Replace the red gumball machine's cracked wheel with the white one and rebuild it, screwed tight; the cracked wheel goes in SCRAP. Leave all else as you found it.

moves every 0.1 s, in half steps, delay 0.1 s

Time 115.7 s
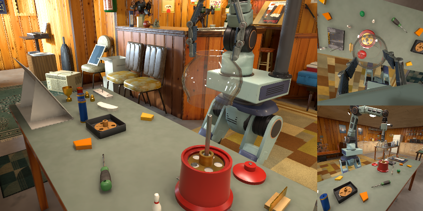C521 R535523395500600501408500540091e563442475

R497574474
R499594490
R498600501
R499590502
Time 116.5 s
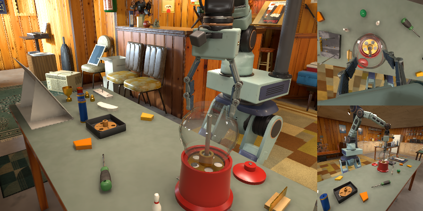C521 R534555390500600500408500540091e557448466

hold
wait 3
R502498501
hold
hold
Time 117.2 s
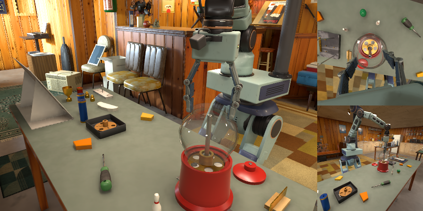C521 R535555390500600500408500540091e557447467

hold
R500502500
R500506500
R500512500e489504497
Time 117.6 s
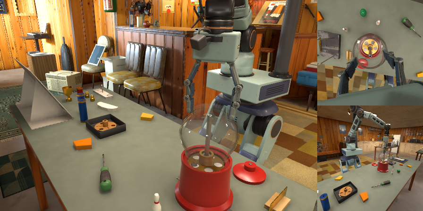C521 R535556390500600500408500540091e557448466

R500514500
R498516501
R500514500
R500514500
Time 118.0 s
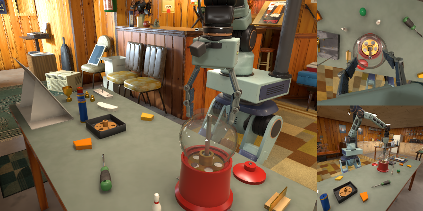C521 R535559390500600500408500540091e555449466

R500512500
R500506500
hold
hold
R500502500500500500519
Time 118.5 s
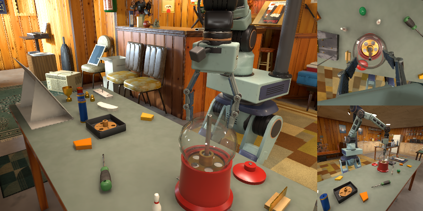C521 R535561390500600500408500540091e555449465

hold
hold
hold
hold
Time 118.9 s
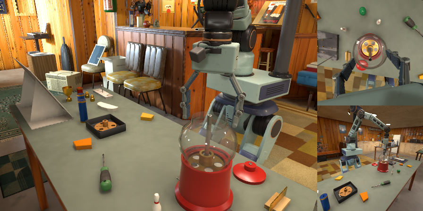C521 R535561390500600500408500540110e555449465

hold
R501488502
R503470503
R515456509
R531454517
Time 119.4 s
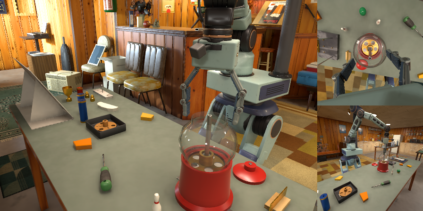C521 R535557390500600500408500540110e557447467

R553466529
R575482540
R588494549
R590498551
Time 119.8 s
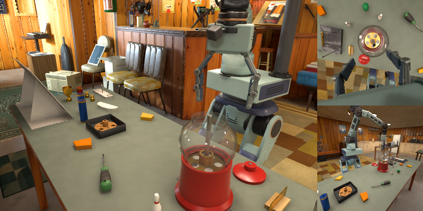C521 R548551398499600500408500540110e566440476

R580504545
R561510534
R543528524501500498500
R531556517
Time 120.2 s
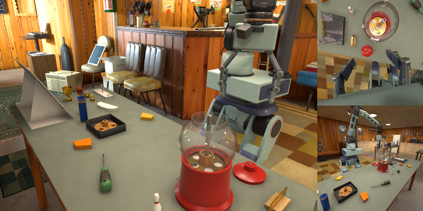C521 R564552407499600499408499540110e573437482

R524580512
R522596513
R522604513
R522604513
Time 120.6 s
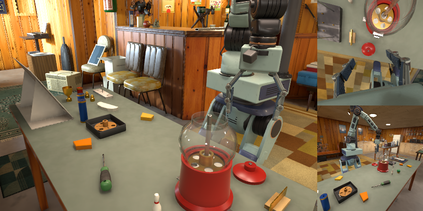C521 R570571410500600500408500540110e569441472

R522600513
R521592511
R517576510
R512554507
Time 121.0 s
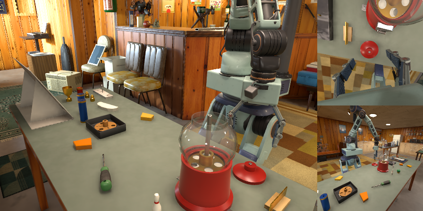C521 R574592413500600501408500540110e568449459

R507532504
R502512501
hold
hold
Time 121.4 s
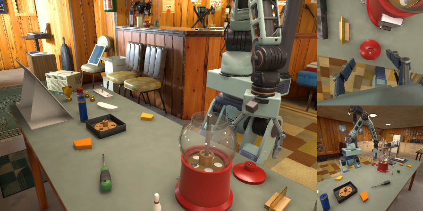C521 R576598414500600500408500540110e568451455

hold
R500516500500500500460
R500534500500500500460
R499544498500500500460
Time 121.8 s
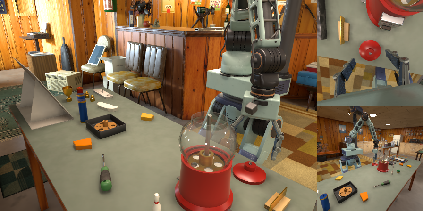C521 R576602414500600500409500540097e568453453

R500546500500500500463
R500538500
R500528500
R500514500
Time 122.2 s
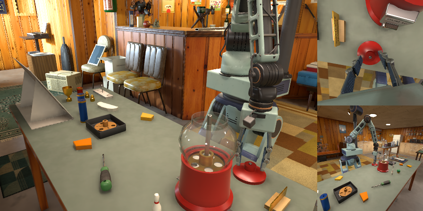C521 R576610413500600500409500540060e569459446

hold
hold
R500500500498500501460
R500500500500500500460
R500500500500498500460
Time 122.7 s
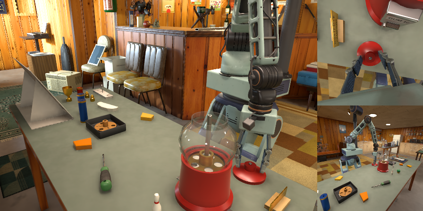C521 R576611413500600500409500541056e569459446

R500500500500500500460
R500500500500500500462
hold
hold
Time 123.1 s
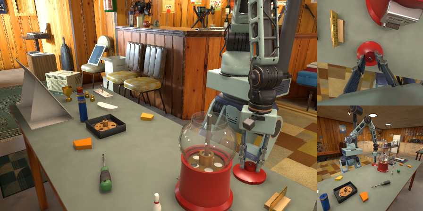C521 R576611413500600500408500540033e569459446

hold
R500498500
R500484500
R500466500
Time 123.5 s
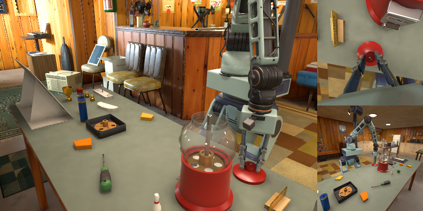C521 R576610413500600500408500540032e569458447

R500442500
R498424501
R495406497
R490396494
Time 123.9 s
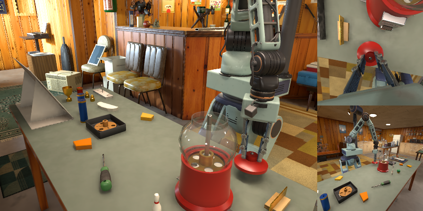C521 R575597413500600500408500540032e568448459

R485392491
R480394489
R480394487
R480394487
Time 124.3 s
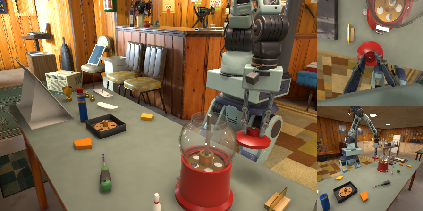C521 R572573411500600500408500540032e571440476

R479396489
R476402486
R463416477
R447438471
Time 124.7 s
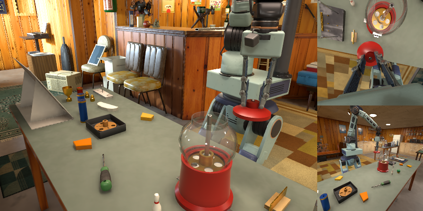C521 R567551408500600500408500540032e574436484

R427464459
R412482451
R408492448
R411496451
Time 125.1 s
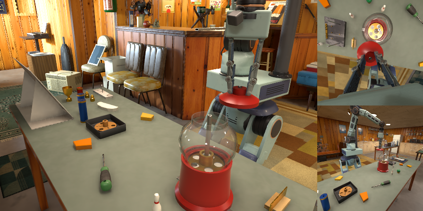C521 R550543399501600500408500540032e566440477

R427502459
R444508467
R468520482
R485528491
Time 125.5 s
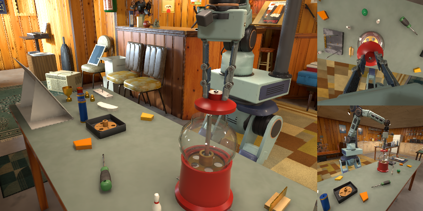C521 R535545390501600500408500540032e558445470

R497518497
R500506500
hold
hold
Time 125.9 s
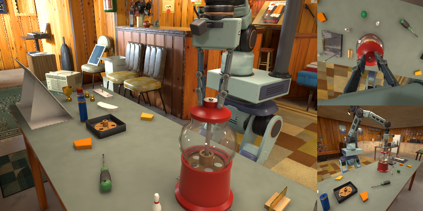C521 R534548390500600500408500540032e558446469

R502502499
R501504498
R501508498
R500508500
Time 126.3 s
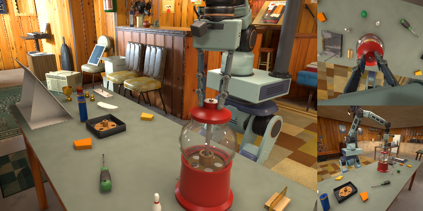C521 R535549389500600500408500540032e558446468

R501508502
R500506500
R500504500
R500504500
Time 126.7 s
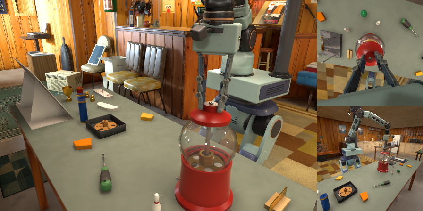C521 R535551390500600500408500540033e557447468

R498506501
R500506500
R500500500
R500494500
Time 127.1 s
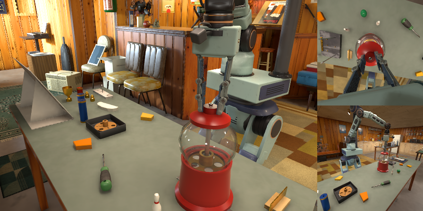C521 R535552390500600500408500540032e557447468

R500488500
R500488500
hold
hold
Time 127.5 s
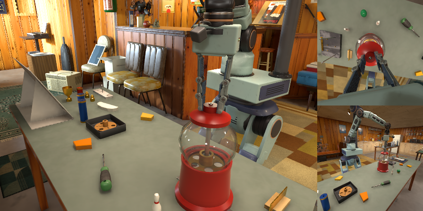C521 R535551390500600500408500540032e557447468

R500498500
R501510502
R500514500
R500508500
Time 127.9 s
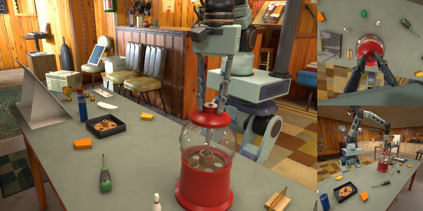C521 R535552389500600500408500540032e557447467

hold
hold
R501504502500500500521
hold
